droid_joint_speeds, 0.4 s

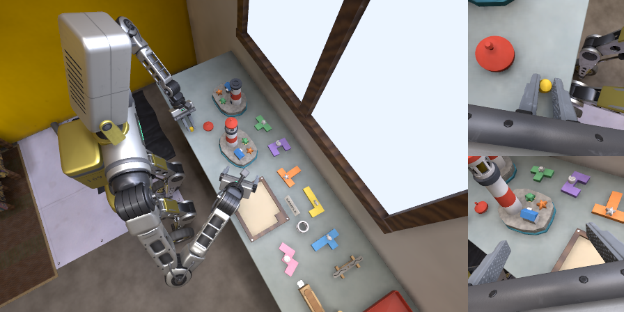R joints 1 42 -5 131 -117 71 -18, 398 -170 188, 46 58 -67, 79 -62 0, 110. L joints 61 75 -114 123 -108 19 -32, 270 189 28, 14 -58 -80, -97 -24 1, 19. Torso joints 438. Base. Camera 253 -471 1175, 13 36 -92, 94 -34 0

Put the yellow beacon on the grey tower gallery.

[0.00, 0.00, 0.00, 0.00, 0.00, 0.00, 0.00, 0.00, 0.22, 0.32, 0.28, 0.32, -0.02, 0.31, 0.51, 0.88, 0.000, 0.000, 0.000, 0.000]
